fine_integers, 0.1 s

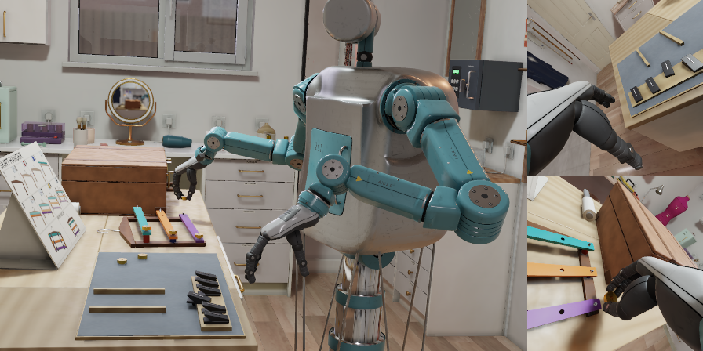R 246 -707 85, 0 0 -100, 58 -82 0, 17, tips 14 32 124, 24 63 125, 6 64 125. L 380 291 125, 0 0 -100, -100 0 0, 96, tips 15 12 123, 21 -106 124, 4 -106 125. Base. Camera 983 1526 530, -41 -90 -15, -91 41 5
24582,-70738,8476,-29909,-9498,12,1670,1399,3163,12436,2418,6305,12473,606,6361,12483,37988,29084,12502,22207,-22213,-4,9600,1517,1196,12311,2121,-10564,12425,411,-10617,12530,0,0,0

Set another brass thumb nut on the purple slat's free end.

24506,-70817,7176,-29962,-9441,83,166,1425,4188,12171,2258,5828,12390,601,5802,12282,37983,29122,12553,22210,-22216,-7,9600,1515,1193,12311,2122,-10561,12426,411,-10614,12531,5,10,1
